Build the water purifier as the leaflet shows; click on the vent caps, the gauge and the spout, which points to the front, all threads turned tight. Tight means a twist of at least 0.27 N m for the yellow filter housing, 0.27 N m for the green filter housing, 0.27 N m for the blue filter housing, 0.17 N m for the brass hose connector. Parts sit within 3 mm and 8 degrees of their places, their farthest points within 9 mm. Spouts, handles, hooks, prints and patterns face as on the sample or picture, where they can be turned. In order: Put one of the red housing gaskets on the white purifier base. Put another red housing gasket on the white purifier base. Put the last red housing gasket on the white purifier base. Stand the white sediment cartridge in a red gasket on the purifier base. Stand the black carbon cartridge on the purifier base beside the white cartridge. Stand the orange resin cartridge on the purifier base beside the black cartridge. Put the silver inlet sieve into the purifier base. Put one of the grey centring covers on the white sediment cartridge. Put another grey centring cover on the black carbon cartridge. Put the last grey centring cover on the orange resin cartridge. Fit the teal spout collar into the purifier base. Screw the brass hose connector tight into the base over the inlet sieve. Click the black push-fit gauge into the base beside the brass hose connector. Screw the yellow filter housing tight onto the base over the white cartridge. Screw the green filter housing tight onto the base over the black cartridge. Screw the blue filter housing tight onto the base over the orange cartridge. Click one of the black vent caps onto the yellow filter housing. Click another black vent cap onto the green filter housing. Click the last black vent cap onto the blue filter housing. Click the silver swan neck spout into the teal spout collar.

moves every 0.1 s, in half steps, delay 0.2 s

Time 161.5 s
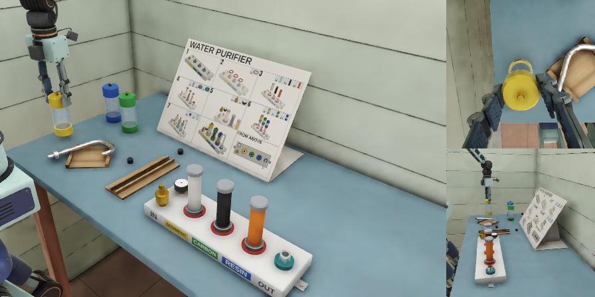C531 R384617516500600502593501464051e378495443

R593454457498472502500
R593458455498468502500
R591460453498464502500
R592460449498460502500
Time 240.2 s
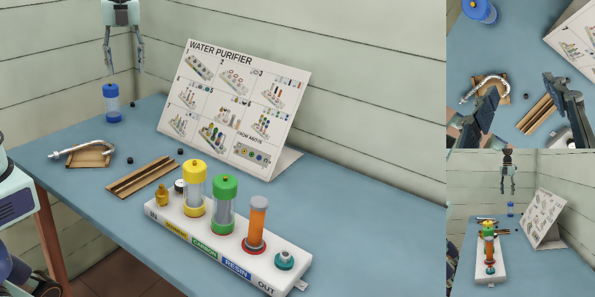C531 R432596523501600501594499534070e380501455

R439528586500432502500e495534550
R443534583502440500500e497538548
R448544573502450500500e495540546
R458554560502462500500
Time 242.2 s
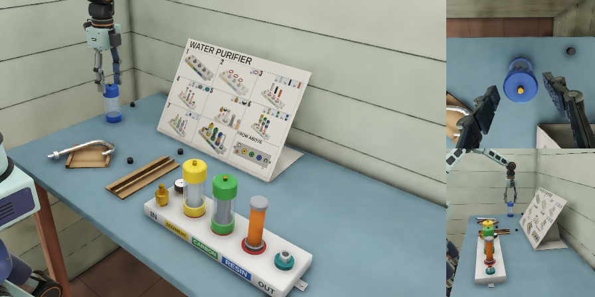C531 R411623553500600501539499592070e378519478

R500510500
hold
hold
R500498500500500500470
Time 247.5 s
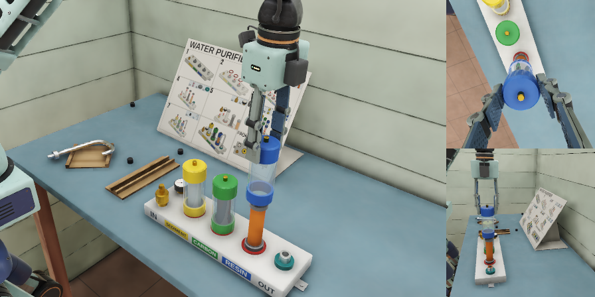C531 R522586401501600500569499573051e438513428

R500500502e497494494
Re494488479
Re491486471
Re491488469
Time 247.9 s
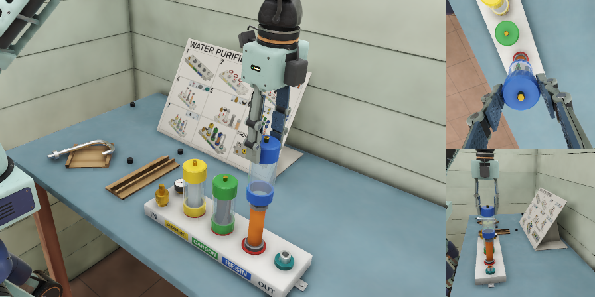C531 R522586402501600500569499573051e438512427

Re491490469
Re493490469
hold
hold
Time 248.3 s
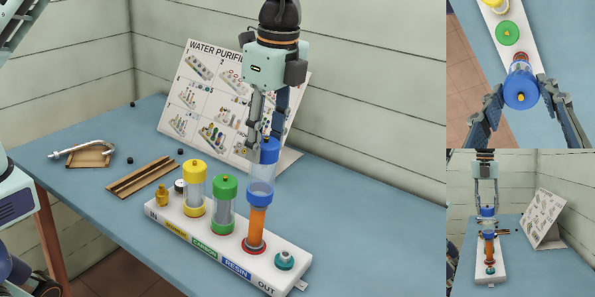C531 R522586401501600500569499573051e436510421

hold
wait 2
R500502500
R500504500
R500504500
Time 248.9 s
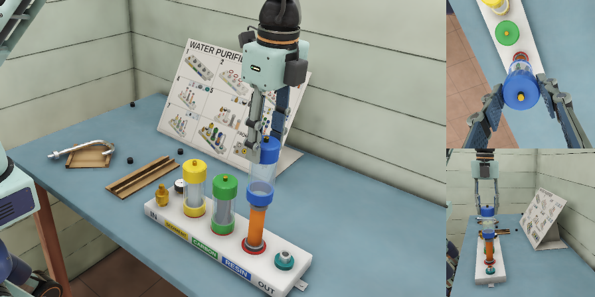C531 R522586401501600500569499573051e436509419

R500506502
R500510502
R500514500
R498526500
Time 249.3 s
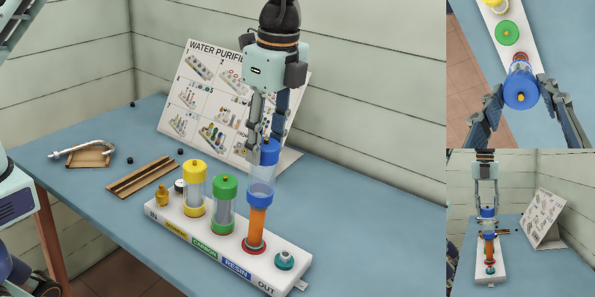C531 R522587401501600500569499573051e436509419

R500540500
R500558500
R500570498
R500574500
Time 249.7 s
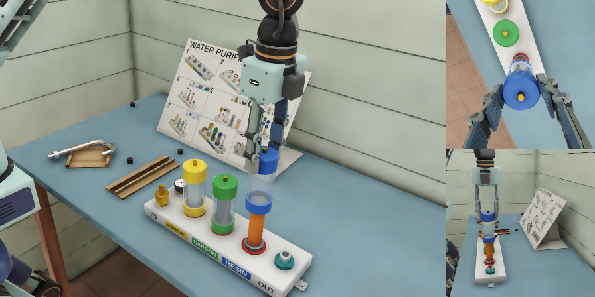C531 R522595402501600500569499573051e438510419

R500570500
R500558500
R500544500
R498526500
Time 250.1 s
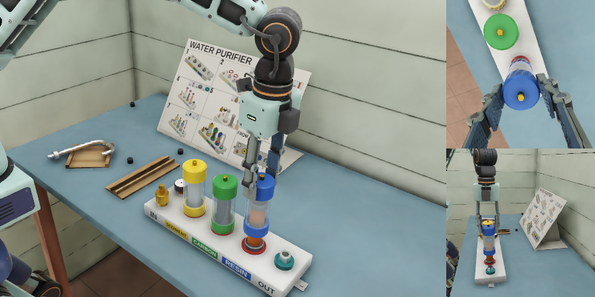C531 R522609401500600500569499573051e440513419

R500514500
R500504500500500500500
hold
hold
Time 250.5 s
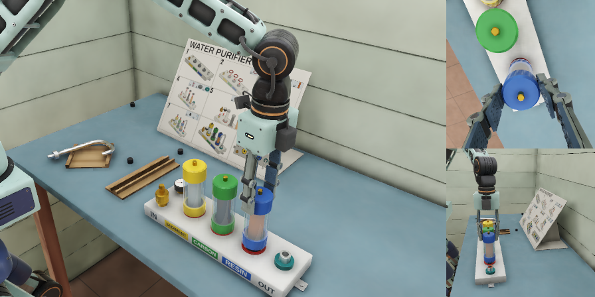C531 R522615401501600500569499573051e442514419

R500502500500546500500
R500502500500590500500
R500502500500608500500
R500502500500610500500
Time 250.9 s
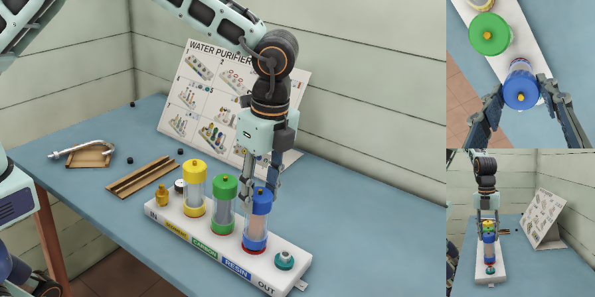C531 R523615402501600500588499547051e442515421

R500502498500612500500e503510532
R500502498500608500500
R500502498500608500500
R500502498500608500500
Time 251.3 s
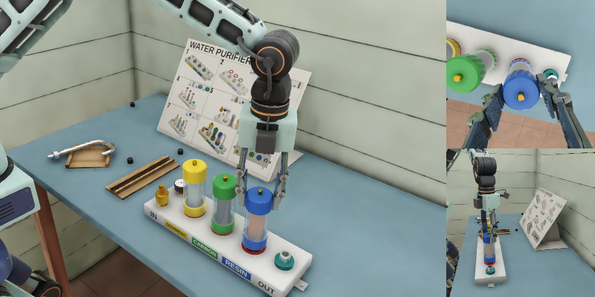C531 R523615402502600501594499467051e443517427

R500502498498610500500e504518535
R500502498498608500500
R500502498500606500500
R500502498500608500500e507522531
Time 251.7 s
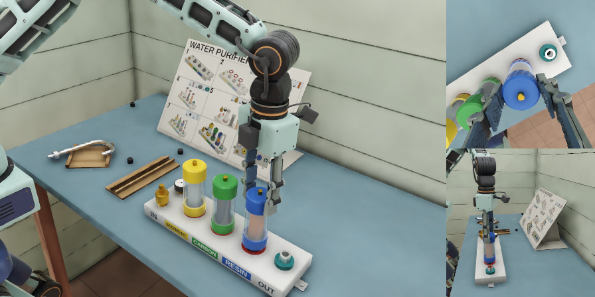C531 R523615402502600500550499413051e444519432

R498502498500610500500
R498502498500608502500
R498502498500608502500
R498502498500606500500e509526527
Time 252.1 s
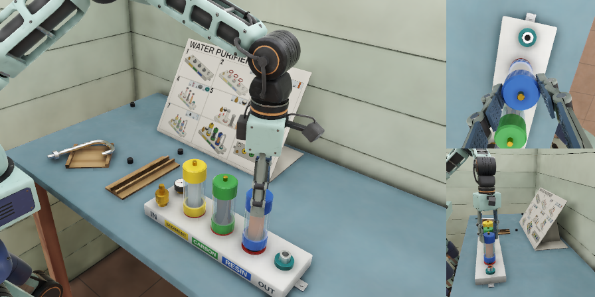C531 R523615401502600499460500408051e445524440

R498502498500608500500
R498502498500608500500
R498502498500608500500e508528523
R498502498500610500500
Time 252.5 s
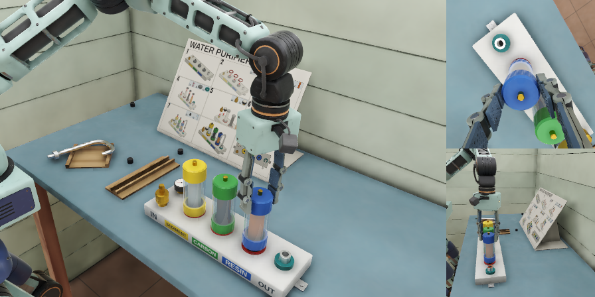C531 R523616401501600499406500465051e447530444

R498502498500608500500
R498502500500600500500
R498502500498564502500
hold
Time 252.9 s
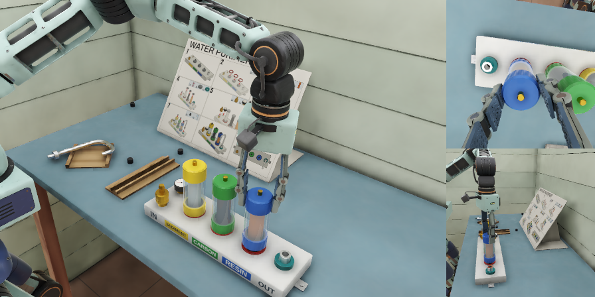C531 R523616401500600500406501535051e448534447

R498502498500502500500
hold
hold
R498502498500500500513
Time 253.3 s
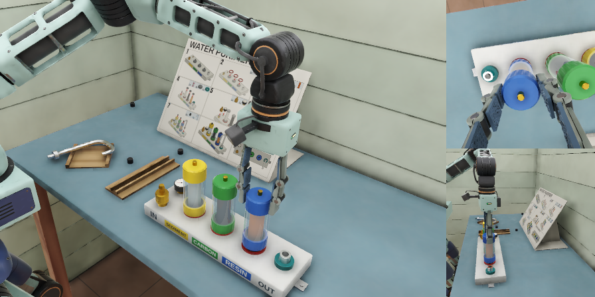C531 R522616401500600500414501552051e449535449

Re504508504
hold
R502500502
R502498502500492500500
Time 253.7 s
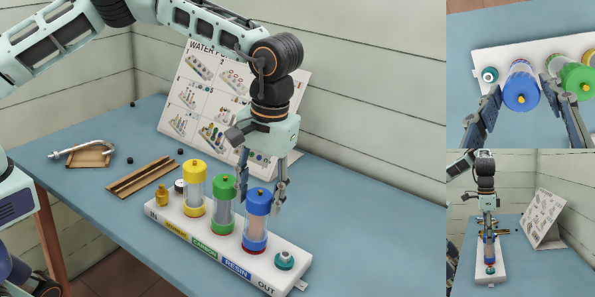C531 R522616401500600500415500552064e449536449

R500500500500456500500
R500500500500416500500
R500500500500396500500
R502500500500394498500e491476485
